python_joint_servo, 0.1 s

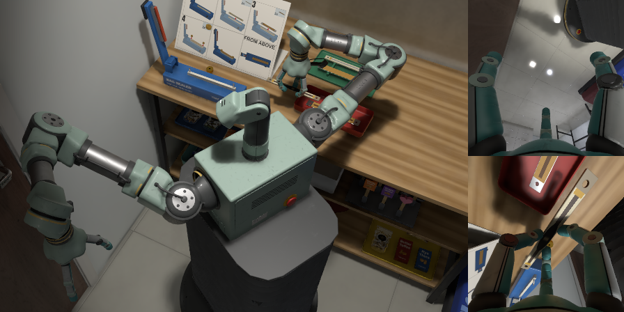R joints 110 84 -98 129 -122 119 69, 324 -397 891, 1 1 -100, -44 90 0, 32, tips 0 -14 146, 25 15 147, -25 15 147. L joints 116 31 45 125 10 125 58, 47 503 1051, 0 0 -100, 0 -100 0, 142, tips 0 82 147, 71 -41 147, -71 -41 147. Torso joints 243. Camera -587 496 2187, 49 -34 -80, -57 -82 1
right.servo_j([1.912, 1.462, -1.713, 2.260, -2.125, 2.080, 1.211])
right.gripper.move(0.032)
right.move_thumb(0.000, -0.014, 0.146)
right.move_index(0.025, 0.015, 0.147)
right.move_middle(-0.025, 0.015, 0.147)
left.servo_j([2.023, 0.540, 0.784, 2.173, 0.170, 2.187, 1.015])
left.gripper.move(0.142)
left.move_thumb(0.000, 0.082, 0.147)
left.move_index(0.071, -0.041, 0.147)
left.move_middle(-0.071, -0.041, 0.147)
torso.move(0.243)

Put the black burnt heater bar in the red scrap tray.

right.servo_j([1.911, 1.667, -1.700, 2.295, -2.214, 2.165, 1.004])
right.gripper.move(0.018)
right.move_thumb(0.000, -0.003, 0.142)
right.move_index(0.024, 0.009, 0.146)
right.move_middle(-0.024, 0.010, 0.146)
